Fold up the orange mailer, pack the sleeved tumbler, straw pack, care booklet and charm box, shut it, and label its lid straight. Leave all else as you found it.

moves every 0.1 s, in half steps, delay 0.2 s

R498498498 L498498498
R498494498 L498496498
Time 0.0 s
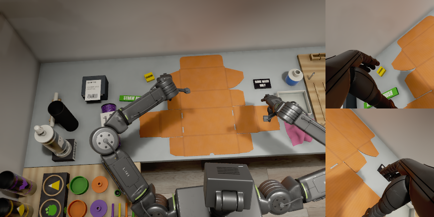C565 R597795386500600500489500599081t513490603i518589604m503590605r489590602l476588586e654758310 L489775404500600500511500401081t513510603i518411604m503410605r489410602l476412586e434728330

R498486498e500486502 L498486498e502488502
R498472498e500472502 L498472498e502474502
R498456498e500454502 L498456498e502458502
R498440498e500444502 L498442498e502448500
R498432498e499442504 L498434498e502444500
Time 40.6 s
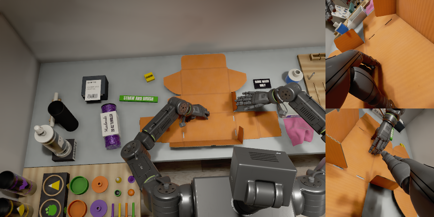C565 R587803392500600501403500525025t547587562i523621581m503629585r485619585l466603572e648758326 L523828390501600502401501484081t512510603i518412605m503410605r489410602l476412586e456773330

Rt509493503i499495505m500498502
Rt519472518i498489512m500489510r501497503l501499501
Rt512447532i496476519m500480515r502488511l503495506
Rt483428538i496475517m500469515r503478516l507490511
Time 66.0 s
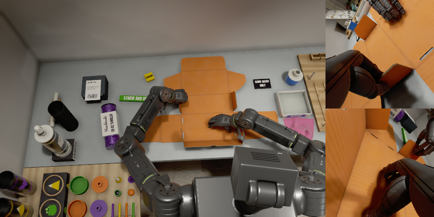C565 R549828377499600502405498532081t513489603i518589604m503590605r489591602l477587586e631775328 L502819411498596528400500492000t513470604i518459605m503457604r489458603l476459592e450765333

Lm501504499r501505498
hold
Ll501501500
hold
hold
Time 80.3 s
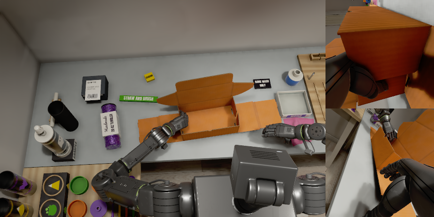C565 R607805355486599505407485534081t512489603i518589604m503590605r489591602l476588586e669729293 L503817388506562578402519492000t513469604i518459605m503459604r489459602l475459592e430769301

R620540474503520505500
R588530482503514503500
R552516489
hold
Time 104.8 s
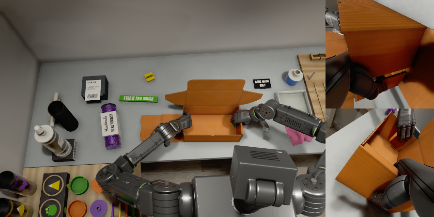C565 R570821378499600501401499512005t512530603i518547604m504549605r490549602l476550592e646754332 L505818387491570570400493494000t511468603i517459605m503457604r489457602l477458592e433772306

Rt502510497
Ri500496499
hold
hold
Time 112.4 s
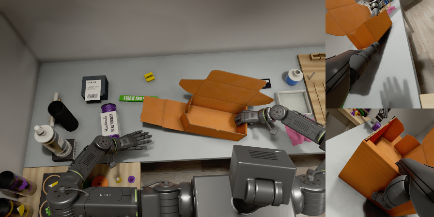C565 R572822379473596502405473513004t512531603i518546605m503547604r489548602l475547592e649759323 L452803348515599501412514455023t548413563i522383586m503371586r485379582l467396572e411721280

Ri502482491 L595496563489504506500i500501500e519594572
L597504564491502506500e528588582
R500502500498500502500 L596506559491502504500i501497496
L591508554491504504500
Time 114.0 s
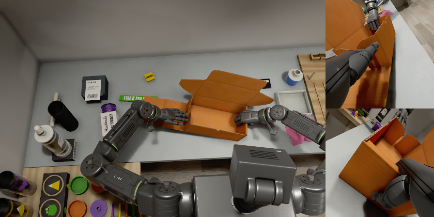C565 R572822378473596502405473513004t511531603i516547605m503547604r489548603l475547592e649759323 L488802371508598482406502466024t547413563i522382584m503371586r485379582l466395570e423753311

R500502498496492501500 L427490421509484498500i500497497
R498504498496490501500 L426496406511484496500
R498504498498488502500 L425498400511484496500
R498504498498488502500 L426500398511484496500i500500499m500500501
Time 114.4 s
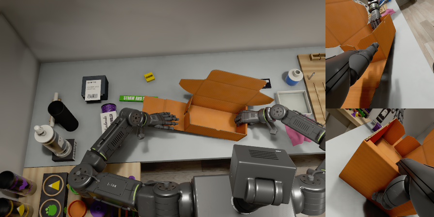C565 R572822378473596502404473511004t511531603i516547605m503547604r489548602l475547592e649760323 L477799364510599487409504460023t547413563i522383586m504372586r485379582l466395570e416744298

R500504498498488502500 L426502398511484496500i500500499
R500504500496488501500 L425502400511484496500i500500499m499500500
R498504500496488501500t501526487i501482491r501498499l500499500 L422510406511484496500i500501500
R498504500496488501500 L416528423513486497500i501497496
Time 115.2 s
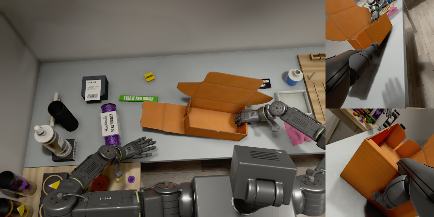C565 R573822379473596499404473501004t511530603i517547605m503547604r490547602l474546592e647761325 L454802336516599502417515447024t547413563i522382585m503371585r485379582l466395570e412712273

Ri500482491m501495498l503499500 L472536498506500501500i500501500m500499498e498528502
R498504498498498502500
Ri500483492 Li500497496
Ri498486493l500499500 Lm500499498
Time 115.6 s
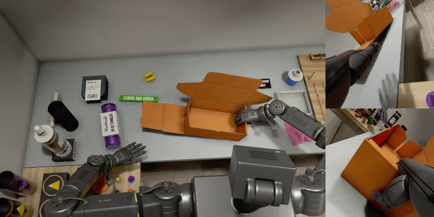C565 R572822379473596498404473499004t511530603i517547605m503547604r490546602l475546592e646761326 L444812334517598509419520445024t547413563i522382585m504371586r485379582l466395570e412719271

Ri499485493 Lm500499499
R498504498497498503500i500482491
R501504496496498509500i498485493l500500499
R503504497497498514500i496489495 Li500501500m500498497
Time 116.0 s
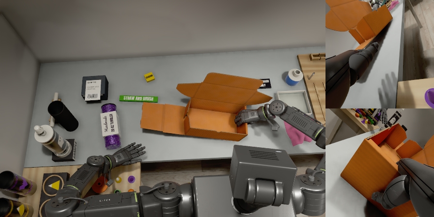C565 R573822379473596498404473499004t511530603i519547605m503547604r490547602l476545592e646760326 L444813334516598510418519445024t547413563i522382585m503372587r485379582l466395570e412719271

R505506497498498518500i498486494 Li500498497
R505506497498498518500i498485493l500499500
R503504497499498514500 Lm500499498
R501504496498500510500 Lm500499499
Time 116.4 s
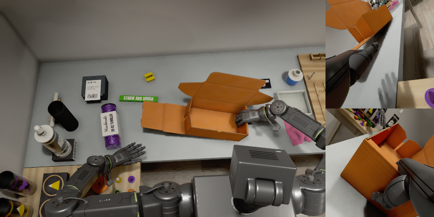C565 R573822379469595498405469499004t511530603i519547605m503547604r490546602l475546591e646762325 L444813334516598510418519446023t547413563i522383586m503371586r485379582l466395570e412719271

Rt502526487i500482491
hold
Lm500498497
R498504498498498502500i499484492l501500500
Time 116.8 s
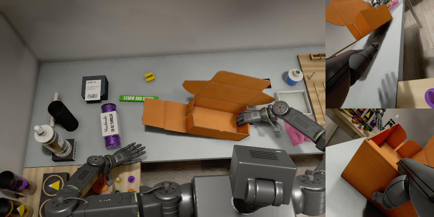C565 R573822378463593499407463499004t510530603i516547605m503547604r489547602l475545592e646763323 L444813334516598509418519446024t547413563i522382585m503372587r485379582l466395570e412719271

hold
Lm500499498
L501502513m500499499
L501512551500506500500m500498498
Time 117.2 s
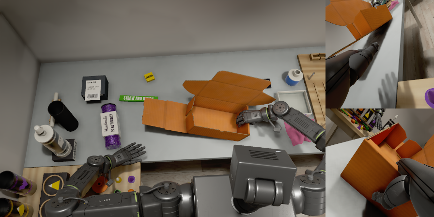C565 R573822378463593499407463499004t511530603i518547605m503547604r489547602l475546592e646763323 L444813334516598510418519446024t547413563i522382585m503372587r485379582l466395570e412719271

L503522591500514500500i500501500
L505528622500518500500i501498497m500498497
Rt503526487l499500500 L510530633500518500500
L518526628500516500500
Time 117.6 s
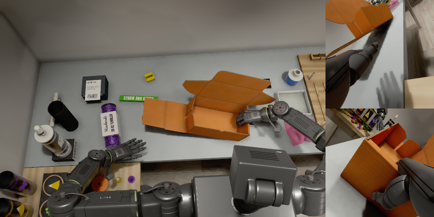C565 R573822378463593499407463499004t511530603i518547605m503547604r489547602l475546592e646763323 L444815342517598509416519449024t547413563i522383586m503371586r485379582l466395570e411723275

R497504497497498497500 L526524620502512500500i500497496m500499498
R491502496497498485500e498484520 L533520613502510500500m500499498
R485502495498498471500l503499500 L534516601502508502500m500499498
R480502496500498461500 L524510569
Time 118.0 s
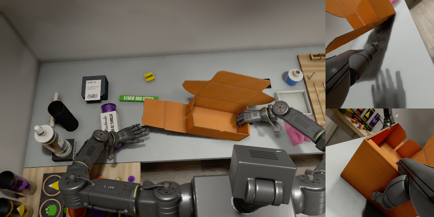C565 R573822379464593499407464499004t511530603i518547605m503547604r489547602l474546592e646763323 L446819362518598507412519456023t547413563i522382585m503372587r485379582l466395570e413735291

R479502493499498455500 L512504537
R479502493501498455500
R479504493500498453500 L505490503502504500500i500497496
R481506494500500453500l499500500 L517466506500512500500
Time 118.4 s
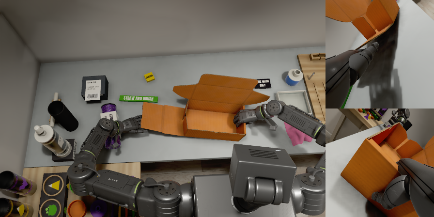C565 R571822379483599499401483498004t511531603i518547605m503547604r489547602l476545592e646758328 L449821373518598506411519459023t547413563i522382585m503373589r485379582l466395570e416741302

R484508497499500457500 L532442511500520498500t501500500
R490508498498500469500l501500500 L546428516500526498500i500501500
R494506499i498485493m500496498r500496498 L555424518501528496500t499499499i501497496
L565426520501530496500t499499500m500499498e509484533
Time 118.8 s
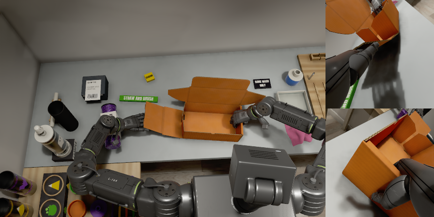C565 R569822378507600499400507499004t511530603i518546604m503546603r490546602l475545592e643754334 L452816374518598506408519465023t548413563i522382585m503373589r485379582l466395570e416741303

L571430521501530496500i501496495m501497496e512486537
L577434523501530496500m501496495e517486547
L581440523501528496500i500500499e520494549
L586448520501526496500i500498497
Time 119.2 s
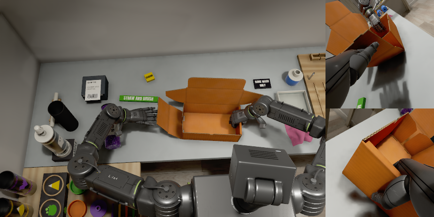C565 R569822378511599499401511499004t511530603i518547604m503546603r489545602l477545592e641753336 L461805377521598503404521480022t547413562i522382584m504375590r485379582l466395570e417738307

L592456520501524496500m500496494
L596462520501522496500m500496494
L590468519501520496500m499496493
L563478511m499496493
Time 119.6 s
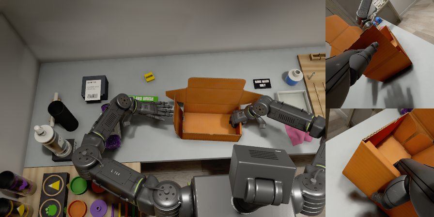C565 R569822378511599499401511498004t511530603i518547604m503546603r489545602l477545592e641753336 L475798381523597500403523493022t547413562i522382585m504374589r485379582l466395570e420737314

L536488506m499497493
Lm500497494
Li500501500m500499496
Rm500497499r501498499 Li500498497m500499496
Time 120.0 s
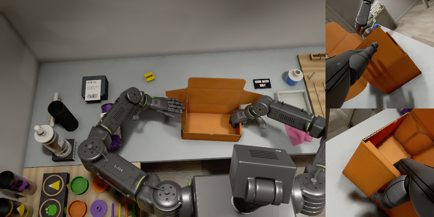C565 R569822378511599499401511498004t511530603i518547604m503546603r489545602l477545592e641753336 L484794383524597499403524500024t547413562i522382584m503371585r485379582l466395570e424738320

hold
Lt501500500i500497496m500501504l500501501
Lt512510506i499502503m500502506r500501501
Lt519533520i498513511m500511512r501506506l501503503
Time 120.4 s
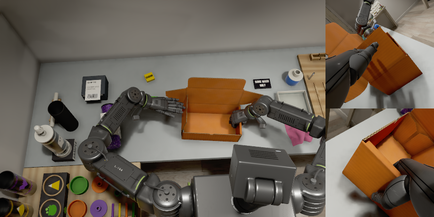C565 R569822378511599499401511498004t511530603i518547604m503546603r490545602l477545592e641753336 L484794383524597499403524501024t547413562i522382585m503370581r485379582l466395570e424738321

Lt507557534i497519514m500526518r503515513l503504505
Lt475573536i497520514m500530516r504520515l506508509
Lt451568522m500522510r503520512l509515513
Lt460543508i499511505m500514505r502514507l506511509
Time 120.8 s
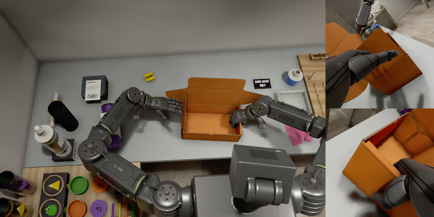C565 R569822378511599499401511498004t511530603i518547604m503546603r490545602l477545592e641753336 L484794383524597499403524501041t564442582i520394595m503383595r486385589l468398574e424738321

Lt476522498m500510502r501512504
Lt490508498m500508501r500506502l501502501
Rt502527486m501497499r500499500 Lm500505500
Li500497499l501501501
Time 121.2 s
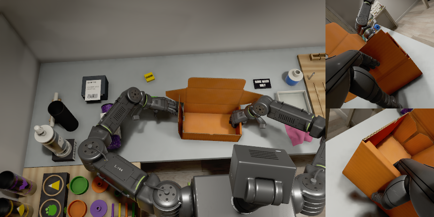C565 R569822378511599499401511498004t511530603i518547604m503546603r490545602l477545592e641753336 L484794383524597499403524501081t517509604i518413605m503410606r490409602l475412585e424738321

L503494497m500500499l501501501
L515470495500498502500
L533444491l500499500
L559442490500496502500m500498500e503472513
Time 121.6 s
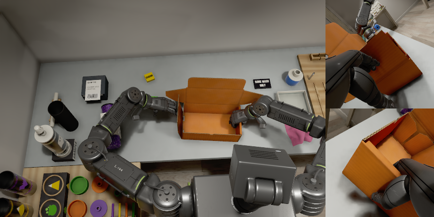C565 R569822378511599499401511499004t511530603i518547604m504546604r490546602l477545592e641753336 L485794383524597499403524500081t513510603i518411604m503414605r489410602l476413586e424738321

L580460488500498502500m500497500
L592490489
L596520490
L590546489
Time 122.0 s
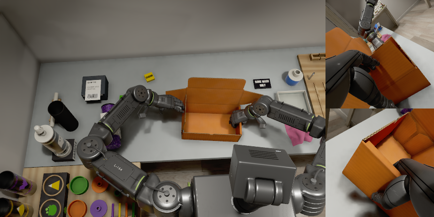C565 R569822378511599499401511499004t511530603i518547604m504547604r490546602l477545592e641753336 L493786382523597499403523499081t513510603i518411604m503411605r489410602l477413586e424735322

L582564491
L567580492
L553586493e537542528
L534568495m500498500e528532520
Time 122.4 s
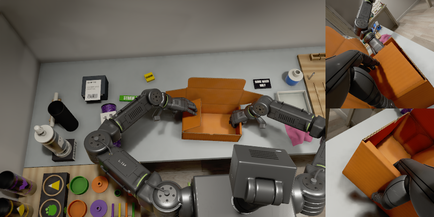C565 R569822378511599499401511499004t511530603i518547604m504547604r490546602l477545592e641753336 L507793381523597499403523499081t513510603i518411604m503412605r489410602l477413586e429738327

hold
hold
L502506498
hold
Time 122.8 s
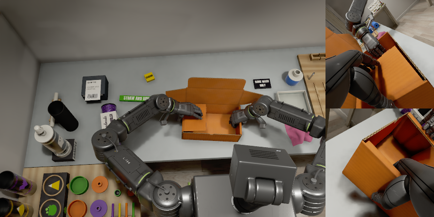C565 R569822378511599499401511499004t511530603i518547604m504547604r490546602l477545592e641753336 L512803381523597499403523499081t513510603i518411604m503410605r489410602l477413586e433743331

hold
hold
hold
hold
L498500500
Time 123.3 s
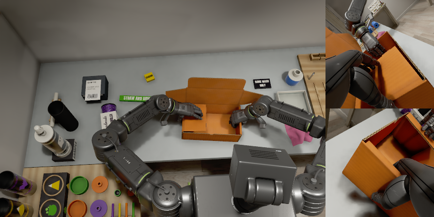C565 R569822378511599499401511499004t511530603i518547604m504547604r490546602l477545592e641753336 L512803380523597499403523499081t513510603i518411604m503410605r489410602l477413586e433743331

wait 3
L505514505501500506500t500498501i500503501m500504501r500503500l500503501
L508528512499502512500t500496501i500505501m500506500r500505500l500504502
L508540512501502516500t500495501i500505501l500505502
L502544509500500518500t500495501i500503500m500505500r500504500l500505502
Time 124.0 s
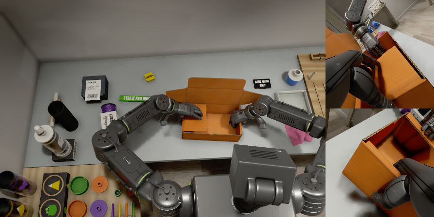C565 R569822378511599499401511499004t511530603i518547604m504547604r490546602l477545592e641753336 L512804381522597499403522499081t513510603i518412605m503409605r489411602l477414587e433743331

L499544504501500516500t500501500i500501499m500506500r500504500l500505502
L496542499501500515500i500499499m500506500r500505500l500505501
L496536499501500513500m500505500r500505500l499505500
Rt503528486m500498499 L494526499500500510500i500495498m500505500r500504500
